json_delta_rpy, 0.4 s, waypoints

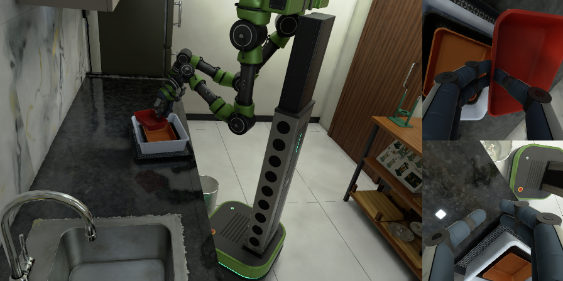R 570 2 997, -17 -3 -98, -97 -17 17, 18, tips 0 -18 145, 12 17 146, -12 17 147. L 403 358 1044, 10 30 -95, 30 90 31, 0, tips 0 7 144, 12 -7 146, -12 -7 146. Base. Camera -448 1401 1709, 41 -76 -50, -84 -53 11

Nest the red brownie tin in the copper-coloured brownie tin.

{"right": {"position": {"x": 0.1, "y": -0.1, "z": 0.0}, "thumb": {"thumb_x": 0.0, "thumb_y": 0.8, "thumb_z": -0.3}, "index": {"index_x": 0.0, "index_y": -0.1, "index_z": -0.1}, "middle": {"middle_x": 0.0, "middle_y": 0.2, "middle_z": -0.2}}, "left": {"position": {"x": 26.4, "y": -95.9, "z": -13.3}, "rotation": {"roll": -0.4, "pitch": -0.1, "yaw": -20.0}, "thumb": {"thumb_x": 0.0, "thumb_y": -23.3, "thumb_z": -14.5}, "index": {"index_x": 0.0, "index_y": 18.3, "index_z": -10.1}, "middle": {"middle_x": 0.0, "middle_y": 19.4, "middle_z": -9.9}}}
